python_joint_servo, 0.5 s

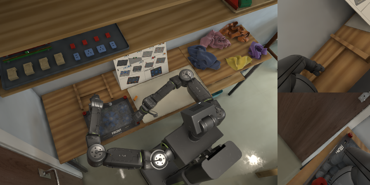R joints 84 15 -97 111 76 -47 8, 362 126 54, 2 1 -100, -1 100 1, 18, tips 13 22 104, 20 52 105, 5 54 106, -9 36 47, -18 35 43. L joints 107 58 -113 94 82 -47 26, 599 285 124, 0 0 -100, -97 25 0, 81, tips 13 11 103, 20 -89 104, 5 -90 105, -9 -33 55, -18 -33 50. Torso joints 602. Base. Camera 5 427 1362, 37 -30 -88, -57 -82 4
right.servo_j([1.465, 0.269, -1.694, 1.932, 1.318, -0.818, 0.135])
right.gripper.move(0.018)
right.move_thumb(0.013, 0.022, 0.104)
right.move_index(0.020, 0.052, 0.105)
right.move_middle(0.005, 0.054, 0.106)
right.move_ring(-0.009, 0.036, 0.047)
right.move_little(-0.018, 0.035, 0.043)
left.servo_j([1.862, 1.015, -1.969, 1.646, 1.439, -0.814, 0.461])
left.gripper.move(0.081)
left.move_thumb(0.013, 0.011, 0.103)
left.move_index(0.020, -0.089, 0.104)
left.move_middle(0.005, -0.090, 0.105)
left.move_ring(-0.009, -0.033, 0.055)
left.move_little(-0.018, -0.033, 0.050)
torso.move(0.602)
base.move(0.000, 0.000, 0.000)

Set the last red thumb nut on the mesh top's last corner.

right.servo_j([1.460, 0.269, -1.697, 1.932, 1.311, -0.815, 0.137])
right.gripper.move(0.025)
right.move_thumb(0.012, 0.019, 0.104)
right.move_index(0.020, 0.056, 0.105)
right.move_middle(0.005, 0.057, 0.106)
left.gripper.move(0.080)
left.move_thumb(0.014, 0.011, 0.103)
left.move_index(0.020, -0.089, 0.105)
left.move_little(-0.018, -0.033, 0.051)
